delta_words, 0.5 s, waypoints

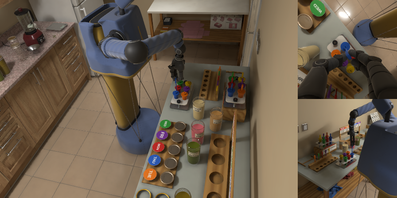R 74 1152 1440, -12 99 6, -48 -11 87, 5, tips 0 -11 176, 15 11 178, -15 23 178. Base. Camera 1397, -8 68 73, 99 11 0

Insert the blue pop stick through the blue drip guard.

R left 3 down 4 near 2 tipaway 0 close 5t500511495i500484493m500500500 B500500500
